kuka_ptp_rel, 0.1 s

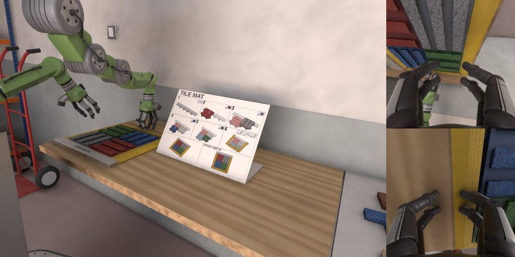R joints 3 42 19 24 34 -106 -130, 639 -220 803, -5 2 -100, -94 34 6, 37, tips 18 -29 147, 18 24 144, -18 24 144, -18 -29 147. L joints -32 -40 64 89 29 -96 -49, 439 -24 907, 46 -28 -84, 37 92 -11, 42, tips 18 29 146, 18 -28 147, -18 -29 147, -18 29 147. Torso joints 712. Base. Camera -549 -751 1227, 93 21 -31, 24 -97 6

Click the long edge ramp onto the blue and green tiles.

R: PTP_REL {A1 -0.10, A2 -1.32, A3 2.09, A4 0.55, A5 0.85, A6 -1.77, A7 0.97}
R: GRIP(48.0)
R: SET_index({index_x 0.0, index_y 1.3, index_z 0.2})
R: SET_middle({middle_x 0.0, middle_y 2.1, middle_z 0.2})
L: PTP_REL {A1 -0.05, A2 -0.18, A3 0.01, A4 0.20, A5 -0.05, A6 0.03, A7 0.03}
L: GRIP(42.5)
